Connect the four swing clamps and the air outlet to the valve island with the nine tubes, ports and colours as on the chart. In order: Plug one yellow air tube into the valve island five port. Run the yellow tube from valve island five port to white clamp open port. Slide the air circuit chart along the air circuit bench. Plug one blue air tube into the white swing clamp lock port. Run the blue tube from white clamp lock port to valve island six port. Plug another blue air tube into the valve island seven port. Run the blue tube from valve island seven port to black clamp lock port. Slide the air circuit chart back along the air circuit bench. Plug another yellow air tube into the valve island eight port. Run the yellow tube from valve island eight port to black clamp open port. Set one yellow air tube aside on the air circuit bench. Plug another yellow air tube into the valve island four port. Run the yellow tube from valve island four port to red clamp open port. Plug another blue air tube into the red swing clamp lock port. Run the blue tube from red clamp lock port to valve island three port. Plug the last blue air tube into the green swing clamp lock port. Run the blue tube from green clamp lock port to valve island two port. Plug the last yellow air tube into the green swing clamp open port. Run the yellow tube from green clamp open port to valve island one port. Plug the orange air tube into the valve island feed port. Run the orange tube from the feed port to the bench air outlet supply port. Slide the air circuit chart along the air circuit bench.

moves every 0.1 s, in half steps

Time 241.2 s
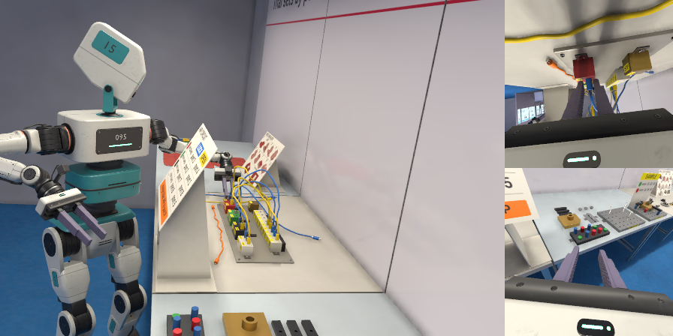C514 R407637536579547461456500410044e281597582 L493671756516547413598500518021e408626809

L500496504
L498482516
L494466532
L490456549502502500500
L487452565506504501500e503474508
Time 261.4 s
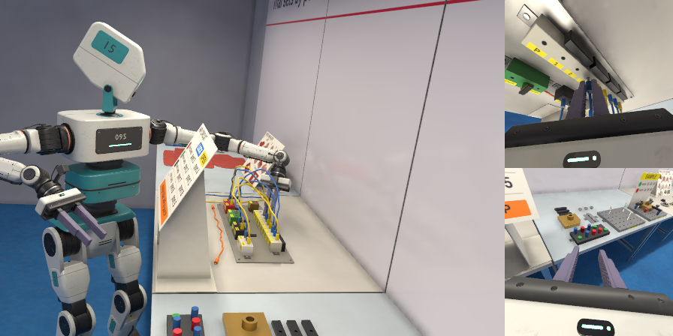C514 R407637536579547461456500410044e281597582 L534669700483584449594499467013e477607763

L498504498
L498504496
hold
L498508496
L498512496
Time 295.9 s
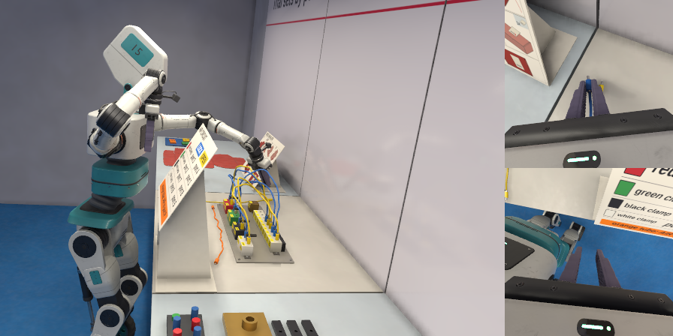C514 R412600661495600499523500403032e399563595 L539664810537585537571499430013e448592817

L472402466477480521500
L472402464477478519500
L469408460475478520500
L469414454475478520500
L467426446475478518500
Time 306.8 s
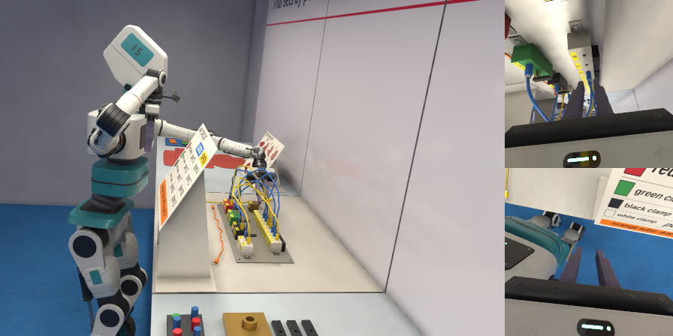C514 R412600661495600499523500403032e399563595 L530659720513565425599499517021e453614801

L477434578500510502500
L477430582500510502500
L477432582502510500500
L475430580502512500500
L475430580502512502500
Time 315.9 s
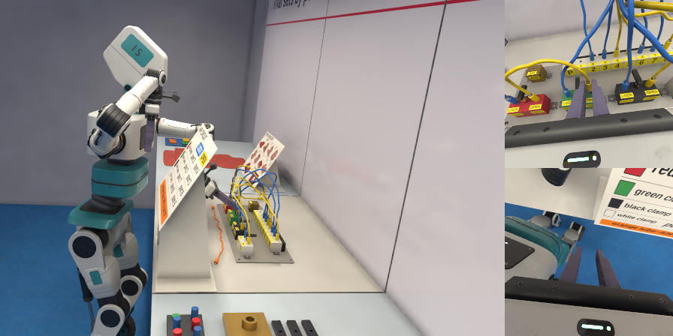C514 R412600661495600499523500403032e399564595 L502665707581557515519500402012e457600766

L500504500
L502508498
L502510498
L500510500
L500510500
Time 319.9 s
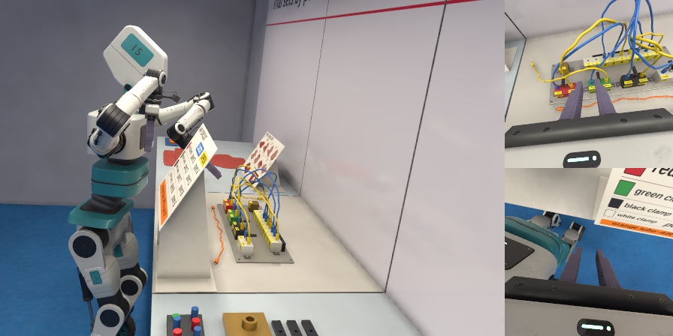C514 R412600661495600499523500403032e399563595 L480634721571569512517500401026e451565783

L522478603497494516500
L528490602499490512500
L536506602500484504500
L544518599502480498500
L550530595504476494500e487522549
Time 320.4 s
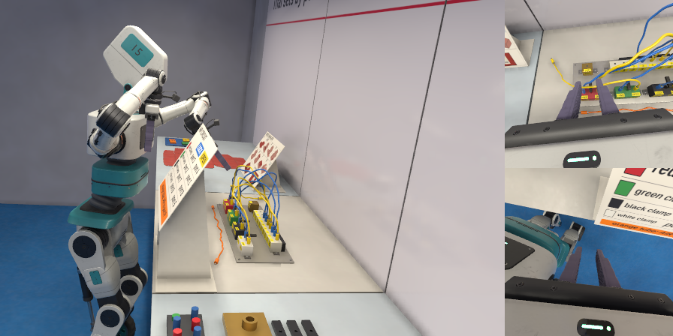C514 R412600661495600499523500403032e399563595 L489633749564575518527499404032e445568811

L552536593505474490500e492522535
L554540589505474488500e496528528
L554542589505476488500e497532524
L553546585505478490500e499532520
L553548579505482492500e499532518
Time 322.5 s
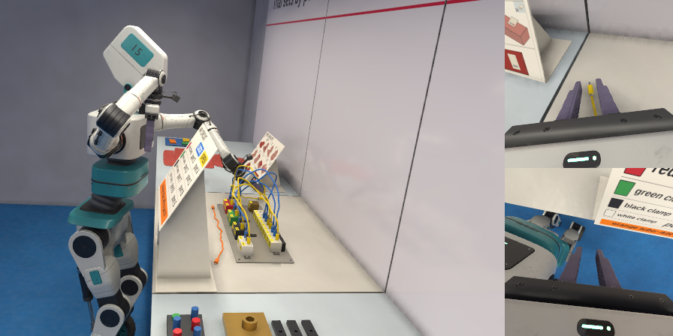C514 R412600661495600499523500403032e399563595 L531676806563564544558500418032e444594823

L504518504500496500500
L508536505500492500500
L508542503500494500500
L506534500
L500522500
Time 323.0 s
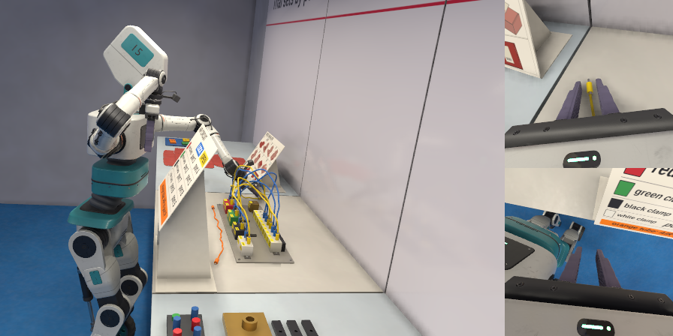C514 R412600661495600499523500403032e399563595 L533683806561564547561500421032e447599819

L500510500500500500500
L500502500
hold
L500500500500500500468
hold
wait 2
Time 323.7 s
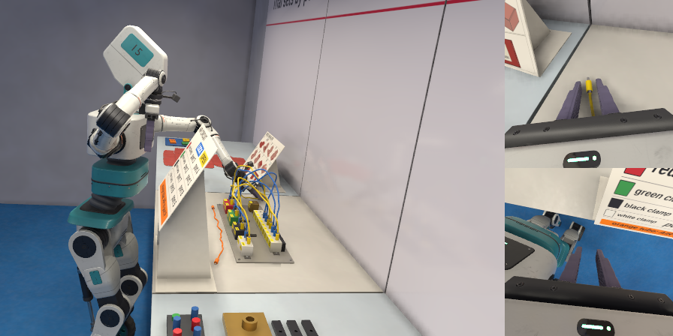C514 R412600661495600499523500403032e399563595 L533684806561564547561500421032e447600819

hold
hold
hold
hold
L498474500498498502500
L498444500496494504500
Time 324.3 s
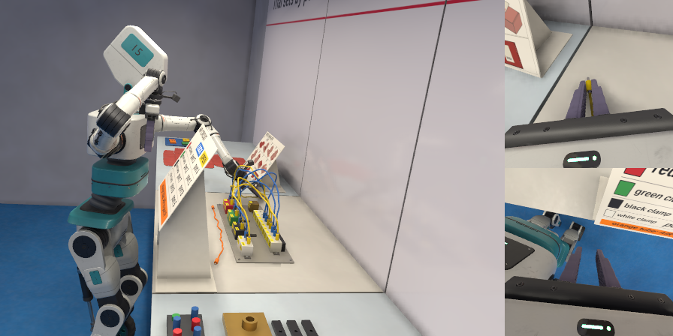C514 R413600661495600499523500403032e399563595 L533681806560565547562500422013e447599819

L498418500491488511500e494450506
L494404502487482517500e494442502
L494396500481476519500e496444496
L492396498479474519500
L492396495479474519500
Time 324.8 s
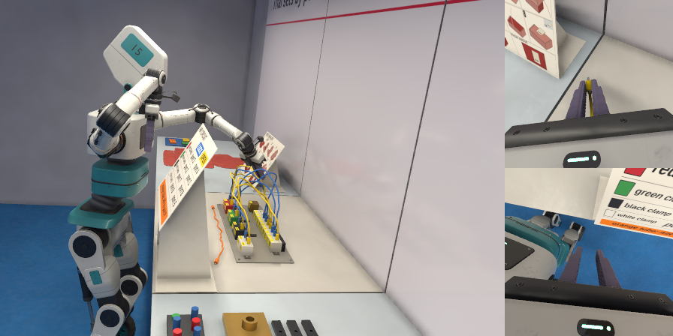C514 R412600661495600499523500403032e399563595 L531654806539580545576500435013e445585820

L492398493477476519500
L489406485477476517500
L484416475477474515500
L482430461477474513500
L479442449475476514500
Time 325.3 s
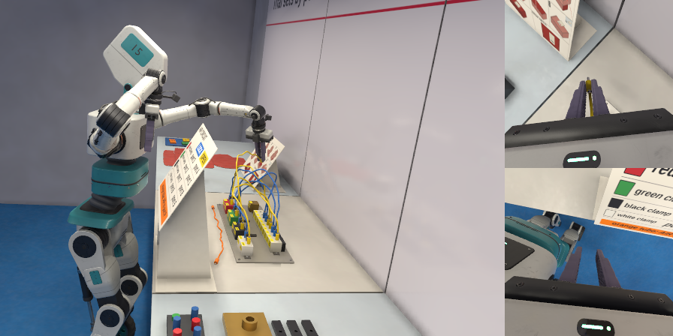C514 R412600661495600499523500403032e399563595 L527631799517593532589500454013e448576811

L476454435475476512500
L473466426475474512500
L471478416475474510500
L468486406472474508500
L468488402472474508500
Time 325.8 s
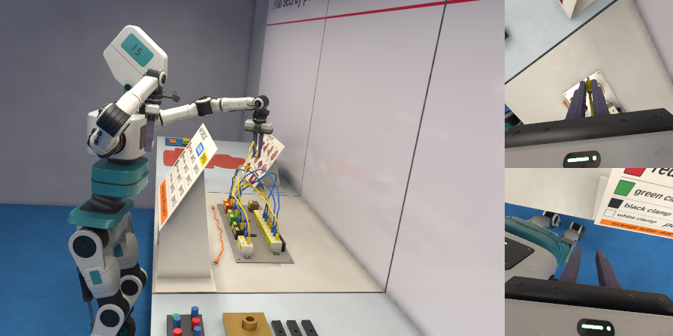C514 R412600661495600499523500403032e399563595 L519624777503599510597499477013e450573802

L468488402472476508500
L472492404470476504500
L480498405470476502500
L492510410470474502500
L507524415470474502500
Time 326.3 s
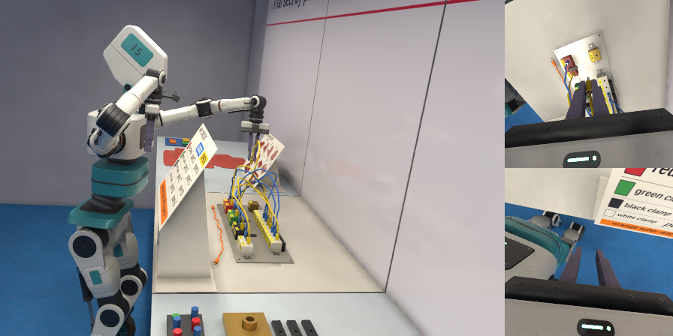C514 R412600661495600499523500403032e399563595 L514624751500599483600500501013e451575801

L525540422470476500500e508530500
L538552428470476496500e512538499
L550564433470476494500e510546499
L556570436470476494500
L552572441469476492500
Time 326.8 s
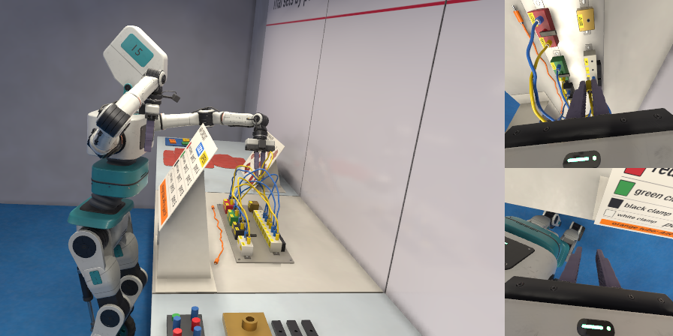C514 R412600661495600499523500403032e399563595 L524638734508591460598501522013e454586799

L542572441471476490500
L529570446473476488500
L517568451473476488500
L508564465479482489500
L503562480488490493500
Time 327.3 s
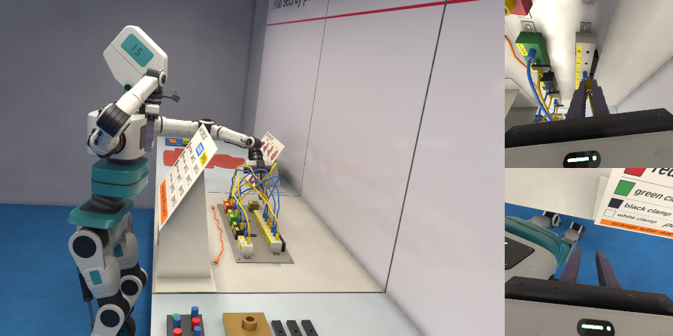C514 R412600661495600499523500403032e399563595 L530658719526577443591500542013e454601804

L502556492
L500550498
L500530500
L500510502500498500500
hold
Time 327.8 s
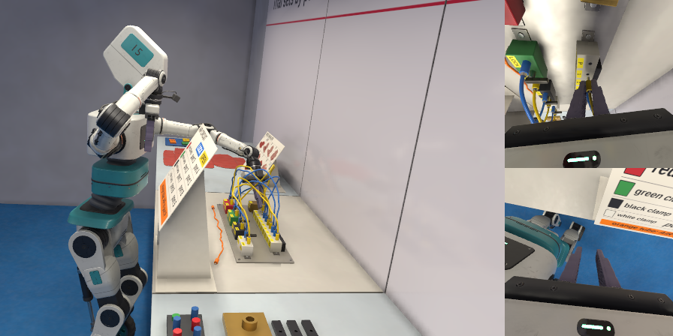C514 R412600661495600499523500403032e399563595 L530666719528576442590501544013e453606804

hold
L502502498512500503500
L502504496521500509500
L502504496516500507500
L500506498
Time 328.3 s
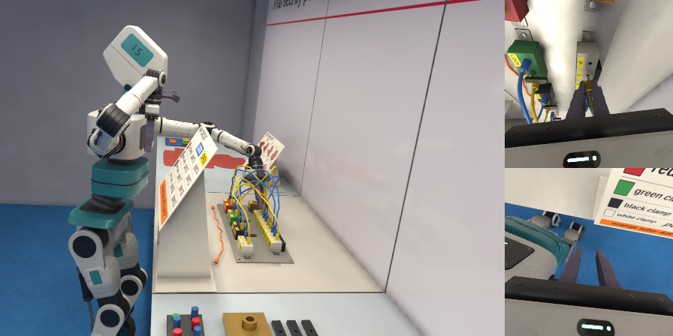C514 R412600661495600499523500403032e399563595 L531667718525583450590500544013e455603798

L500508500
L500510500
L500512500
L500510500
L500508502
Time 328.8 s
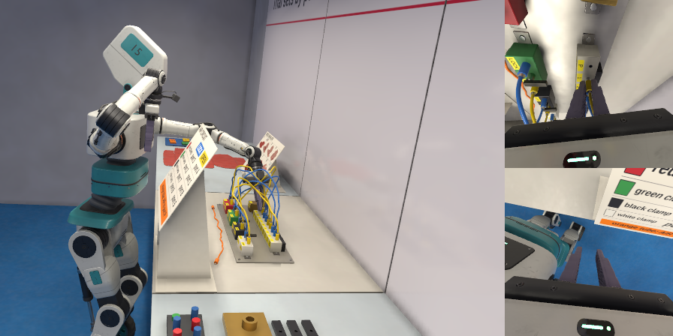C514 R412600661495600499523500403032e399563595 L531669718525583450590500543013e455604798

hold
hold
L502516500
L500526500
L502532500
L502538500
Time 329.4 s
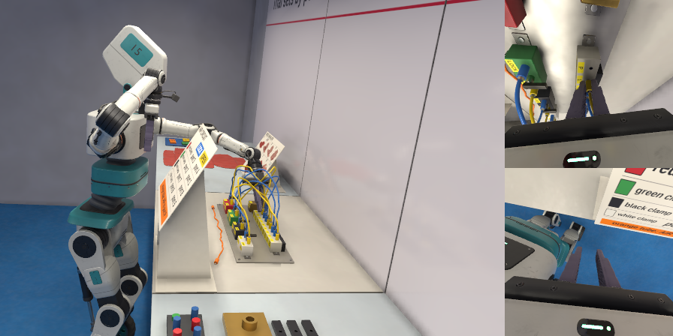C514 R412600661496600499523500403032e399563595 L531671718525582449590499543013e455605798

L502538500
hold
L500524500
L500518500
L500516500
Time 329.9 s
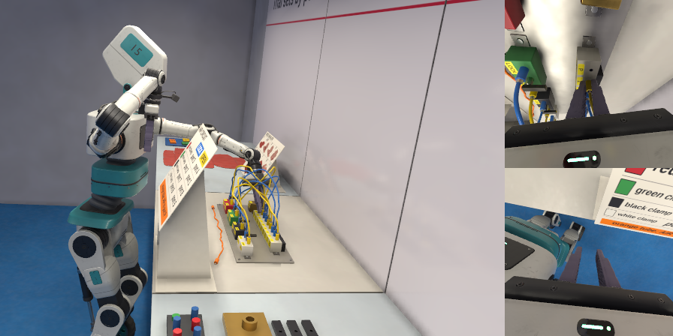C514 R412600661496600499523500403032e399564595 L531672718525582449590500544013e455606798

hold
hold
L502506500
L502498500
L500496500
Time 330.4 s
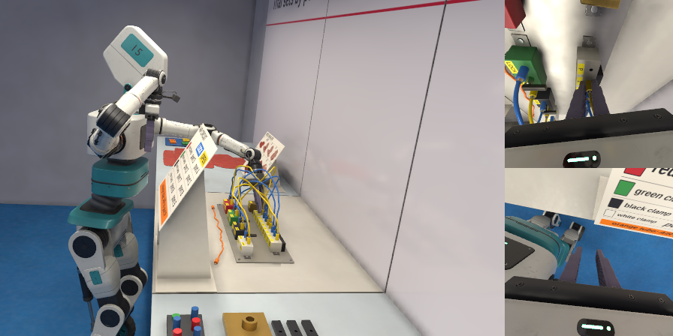C514 R412600661495600499523500403032e399563595 L531672718524583450590500543013e455605798

L500496500502500500510
L500496500500500500508
hold
hold
L500498502
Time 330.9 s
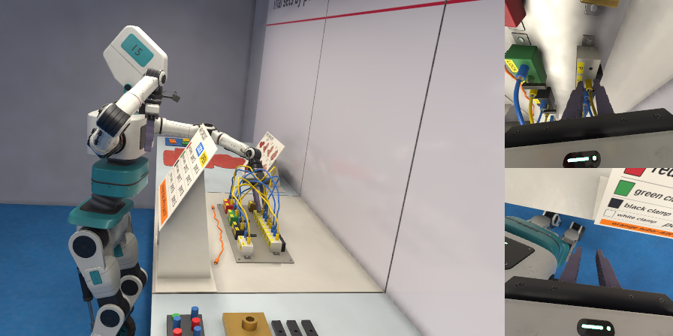C514 R412600661495600499523500403032e399563595 L531671718525583450590500543021e455605798

hold
L498500502
L493482514
L486462529
L480444539
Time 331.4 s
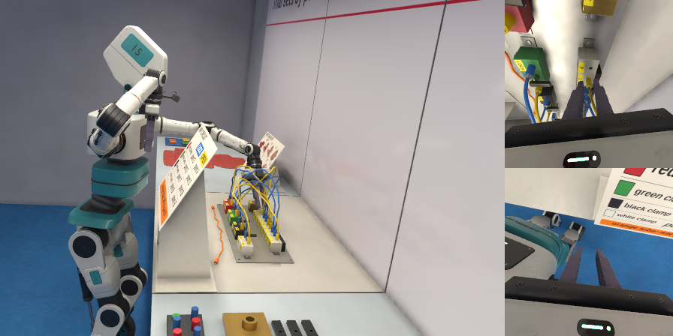C514 R412600661495600499523500403032e399563595 L529665722525583450590500544021e454603802

L477432544
L471422550502502502500
L463418554506504504500
L449422555514508507500
L435432556523512513507
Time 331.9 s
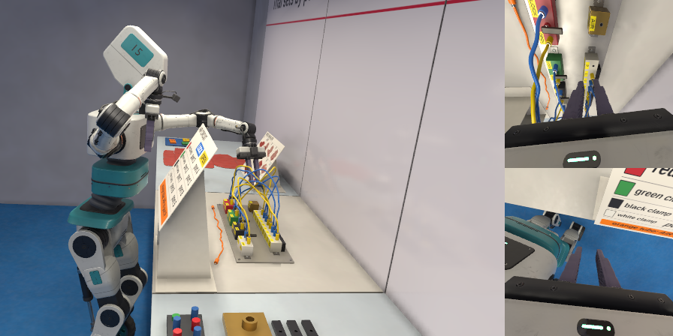C514 R412600661495600499523500403032e399563595 L518645737521587456592499540021e449591816

L427440557529516514500
L423448553533518514500
L425458549535516514500
L429466545535516512504
L430480536535516512500
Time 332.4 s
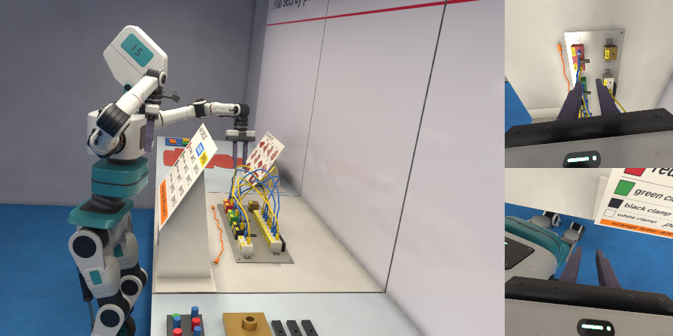C514 R412600661495600499523500403032e399563595 L500633749507597479596499528032e445579818

L434494528537516512500
L439510518537518510500
L442522510537518508500
L446536501537516508500e515484459
L450550497534514506500
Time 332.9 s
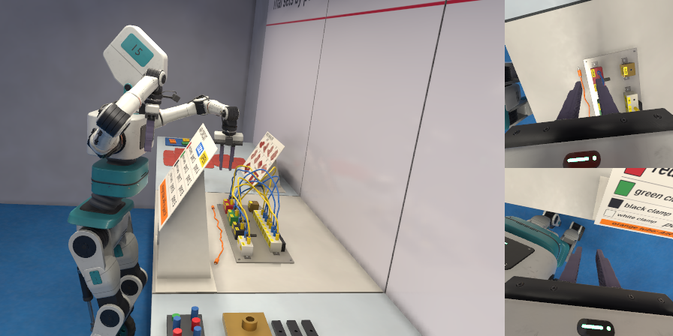C514 R412600661495600499523500403032e399563595 L484637754499599512599499512032e447573811

L456566495534514504500
L460580496532514504500
L470584498528512502500
L480586499522510503500
L490588501516508501500
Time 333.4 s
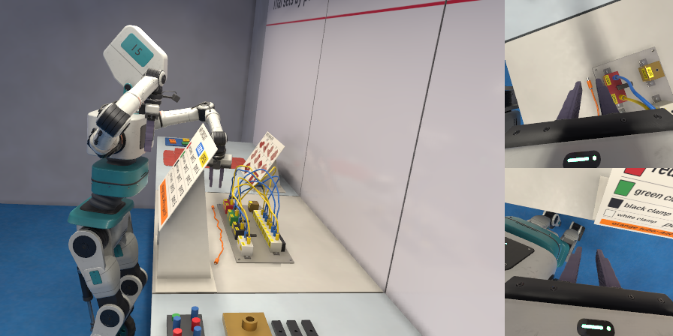C514 R412600661495600499523500403032e399563595 L474660753500591541600500499032e453578797

L496588502512506499500
L498578502510506499500
L500562500508504500500
L500536500
hold
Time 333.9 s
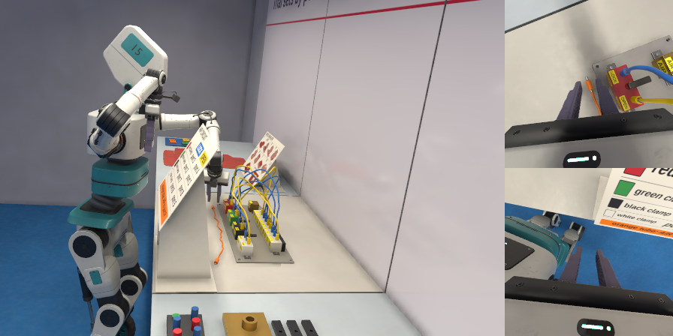C514 R412600661495600499523500403032e399563595 L474676753502588547600500496032e457588789

hold
hold
hold
hold
L500520502
L500540504
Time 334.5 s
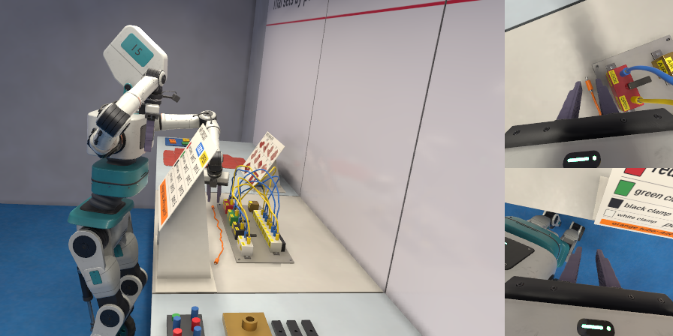C514 R412600661495600499523500403032e399563595 L474677754502588547600500496032e457589790

L500544504
L500536504
L500522502
L500514500
L500516500498502502469
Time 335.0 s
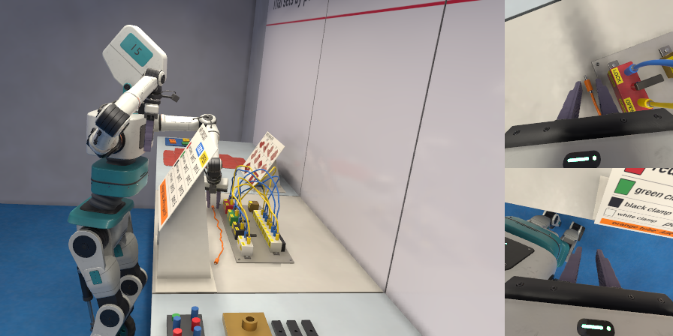C514 R412600661496600499523500403032e399563595 L474684754503588547600499496031e457593789

hold
hold
hold
hold
L492512500500500504500
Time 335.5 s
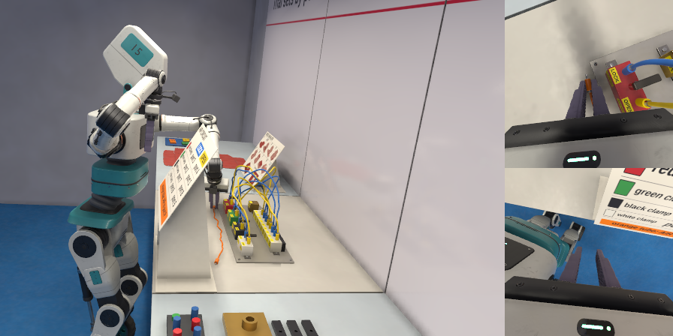C514 R412600661495600499523500403032e399563595 L475684754504588547600498495013e457593789

hold
hold
L492500502
L490488503
L495484508
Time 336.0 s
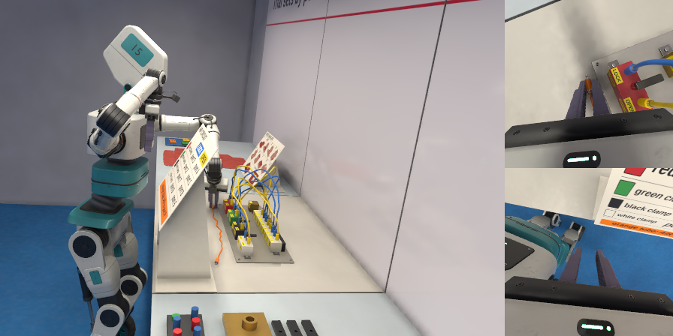C514 R412600661495600499523500403032e399563595 L474683754503588547600500495013e457592789

L495490514
L495502516
L497512514500500500512
L496512506
L498504502
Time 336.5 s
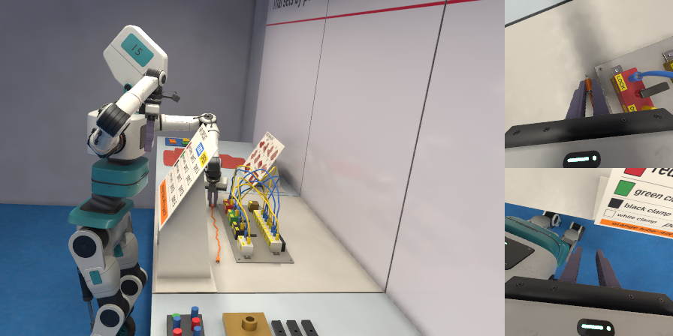C514 R412600661495600499523500403032e399563595 L473684758502588547600500495016e457592792

hold
hold
hold
L500502500500494500500
L500504500500488500500
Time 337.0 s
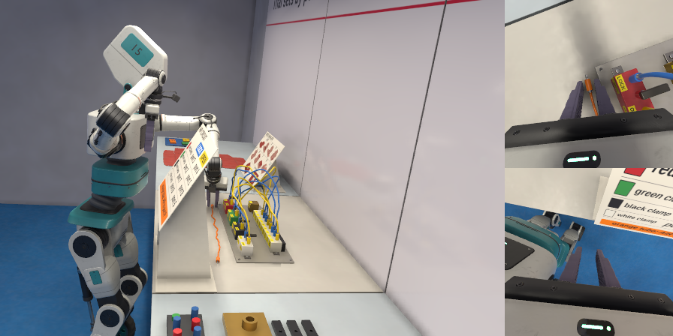C514 R412600661495600499523500403032e399563595 L473684758501588547600500498025e457592792

L500506498500488500500e500534508
L500508500500488500500e497560518
L500508504e497548514
L500506502
L500502500500500500500
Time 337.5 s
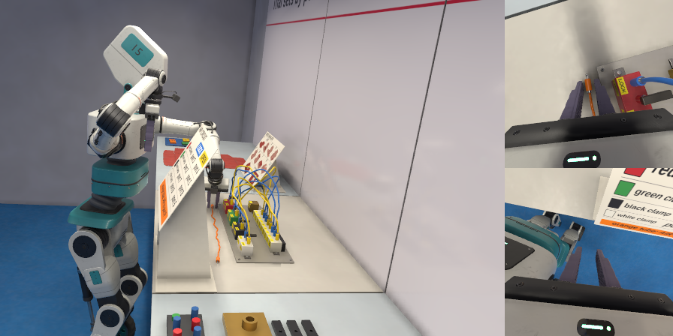C514 R412600661495600499523500403032e399563595 L473685758498588547600500505024e456601795

hold
hold
L500502500500500500476
hold
hold
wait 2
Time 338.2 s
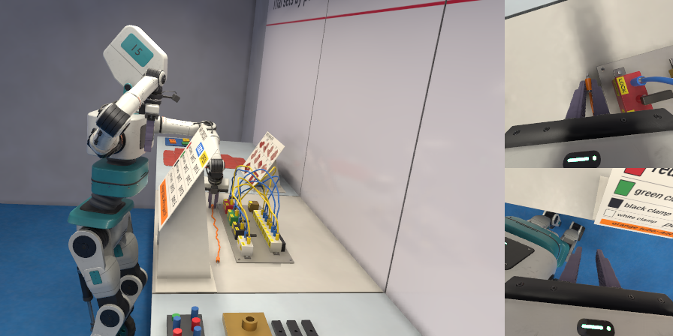C514 R412600661495600499523500403032e399563595 L473685758497588547600500506012e456601795

hold
hold
hold
L500474504
L501446510502502500500
L505428524504506500500e495444518
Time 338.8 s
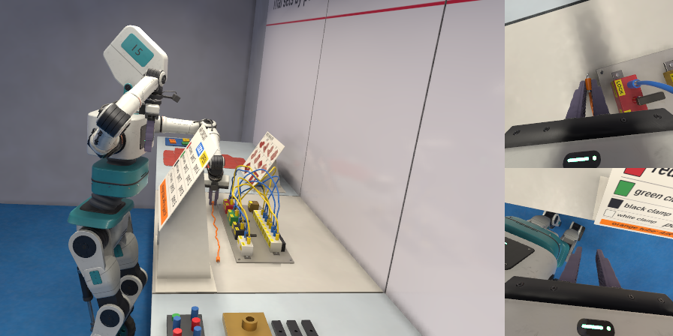C514 R413600661495600499523500403032e399563595 L473682758498588547600500505012e456598796

L508422538508508502500e491416515
L511416553512512501500e485406515
L512412563514514501500e475408524
L512410569514514499500e470420532
L512412569514514499500e466428530
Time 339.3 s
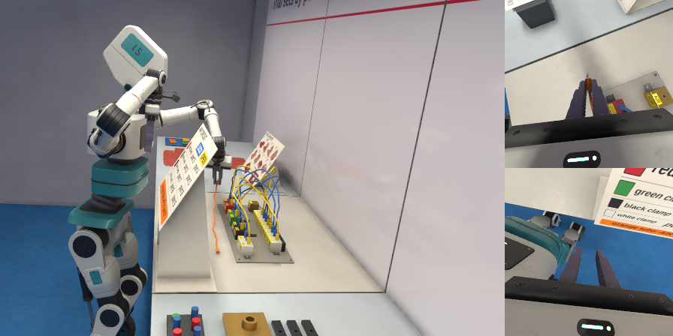C514 R412600661495600499523500403032e399563595 L476657773504583555600499493012e451575803

L514412569516516499500e462430528
L516412567516516499500e460442533
L516412567516514499500
L514414569516514499500
L514412569514516497500
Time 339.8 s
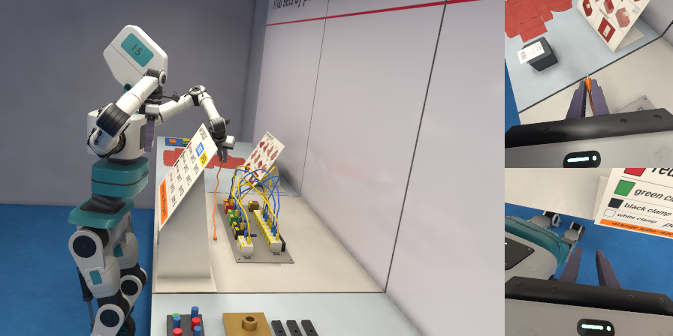C514 R412600661495600499523500403032e399563595 L480635790513576564598500480012e440561813

L514412567514516495500
L516412567516514495500
L516412567516514495500e450476537
L516410567514516495500e446480537
L516410565514516495500e446486539
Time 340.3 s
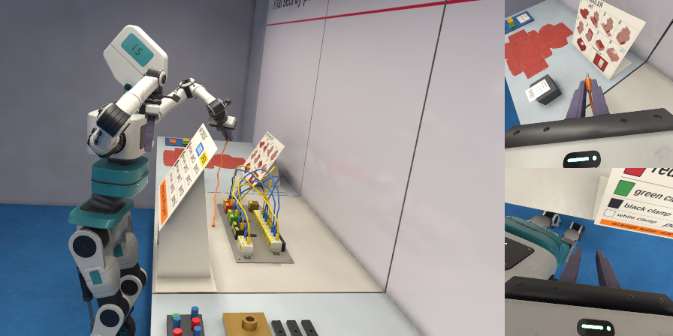C514 R412600661495600499523500403032e399563595 L485609810527566570593500464012e425555826

L516412565514516495500e448492537
L516412565514516493500
L516412565514514493500
L516414563514514493500
L513428553512512493500
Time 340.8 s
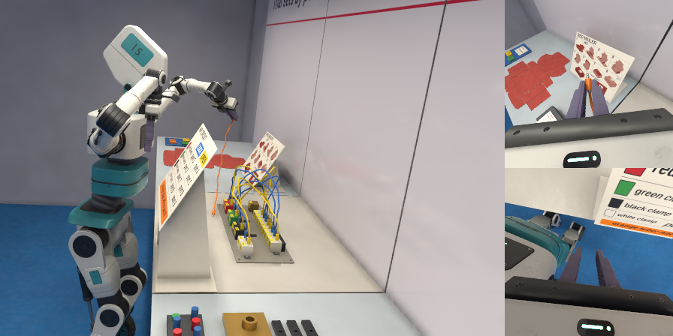C514 R412600661495600499523500403032e399563595 L489585828541556572587500451012e412555836

L508446540510510495500
L505470522
hold
L502500500
hold
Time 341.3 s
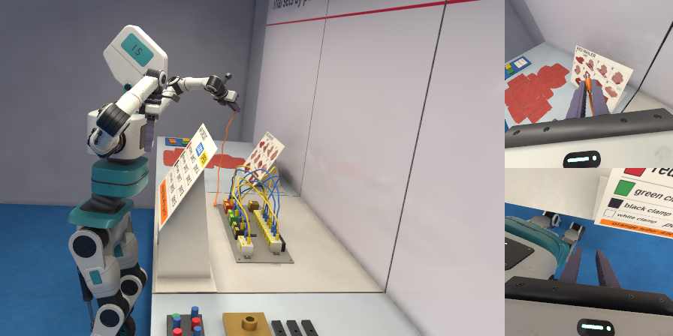C514 R412600661495600499523500403032e399563595 L490577834545552573585500447012e409556838

hold
hold
hold
hold
L527490514502510498500
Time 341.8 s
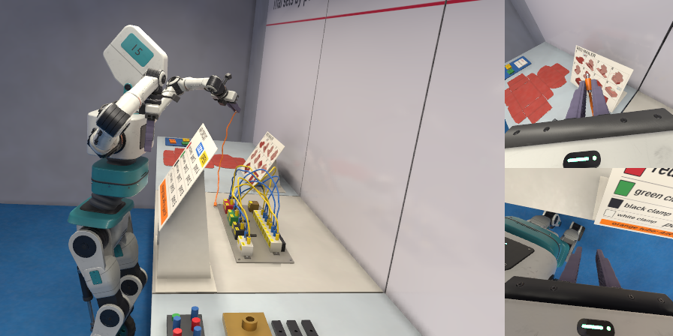C514 R412600661495600499523500403032e399563595 L490577834545552573585500447012e409556838

L558480528504522496500e501528518
L582476535506528494500e505536520
L598472526509532491500
L602472498513532489500
L596476464513528485500
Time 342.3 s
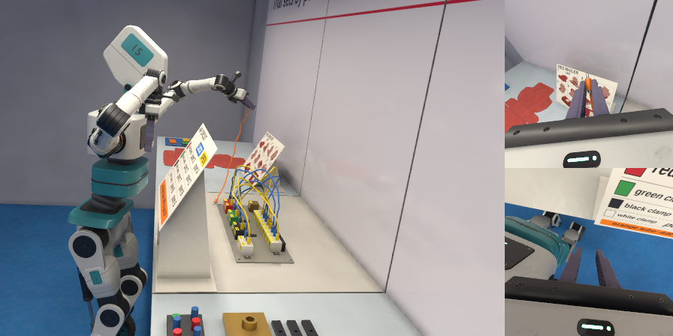C514 R412600661495600499523500403032e399563595 L512571839564545563570500428012e411561840

L578486433513520485500
L559494412511514485500
L544500399509508487500e545472449
L534504396507502490500e548468439
L528506396507500490500e552474433
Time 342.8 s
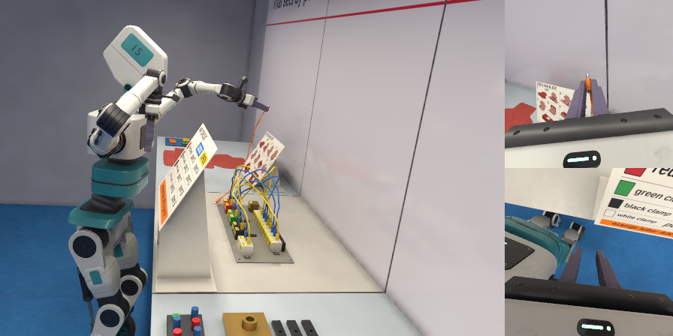C514 R412600661495600499523500403032e399563595 L528570816575530559562500421012e423556828

L526508398507500490500e552482429
L524514400506500494500e551486423
L522522402502498498500
L513538419493492508500
L502554436483488519500
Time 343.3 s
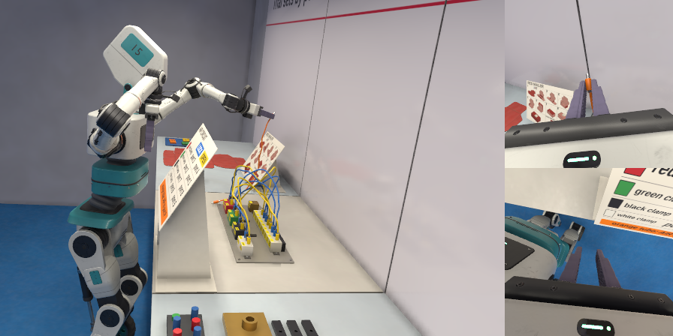C514 R412600661495600499523500403032e399563595 L533576790574527562565500424012e437553807

L491558454478486525500e526502442
L484554467476486526500e517500457
L474550476474488526500
L471548480474488526500
L469546484473486524500
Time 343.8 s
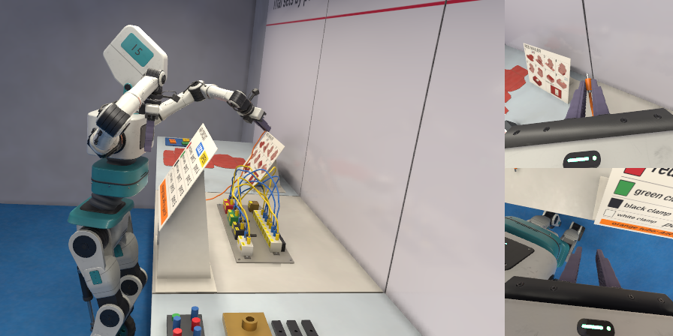C514 R412600661495600499523500403032e399563595 L528590781555557561574500432012e442555797

L467546482471488524500
L467546482471488522500
L467544482471486522500
L469544482471486522500
L471542480471486522500
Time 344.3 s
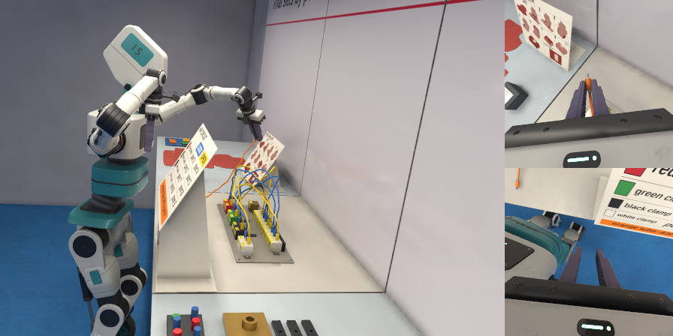C514 R412600661495600499523500403032e399563595 L519603776534581548582500442012e445559798

L473542478471486520500
L479540479471488518500
L487526487481492511500
hold
hold
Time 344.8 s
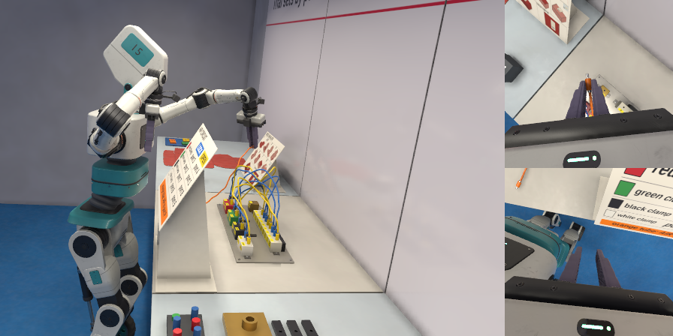C514 R412600661495600499523500403032e399563595 L515611772519592533586500450012e447563799

hold
hold
L495518490488494507500
L491536479475488514500
L492544474469484516500
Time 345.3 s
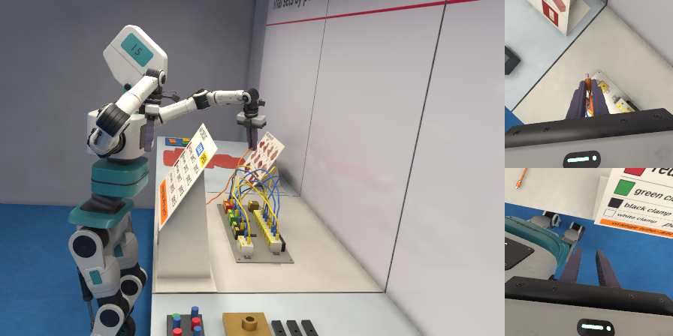C514 R412600661495600499523500403032e399563595 L514613770515595528588500453012e448565799

L496542472467484514500
L502540472467484514500
L506540472467484512500
L512542469469484510500
L516540469469482510500
